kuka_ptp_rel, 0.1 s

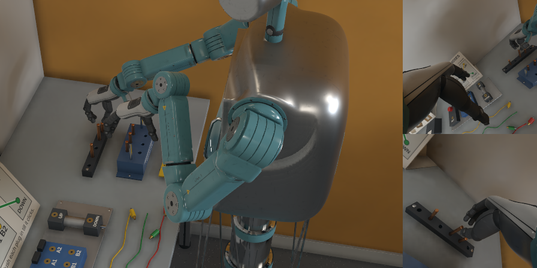R joints 28 33 -45 65 22 -34 34, 531 -309 120, 7 0 -100, 100 0 7, 17, tips 15 31 125, 24 62 125, 6 63 125. L joints 24 -4 -56 119 -14 -114 49, 346 -23 351, 0 0 -100, -100 0 0, 96, tips 15 12 123, 21 -106 124, 4 -106 125. Torso joints 542. Base. Camera 13 1217 1565, 9 -72 -69, -99 -16 4

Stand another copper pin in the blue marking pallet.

R: PTP_REL {A1 0.29, A2 -1.35, A3 -0.29, A4 -3.13, A5 -0.14, A6 2.04, A7 -0.52}
R: GRIP(15.2)
R: SET_thumb({thumb_x -0.1, thumb_y 1.2, thumb_z -0.5})
R: SET_index({index_x 0.0, index_y -1.0, index_z 0.0})
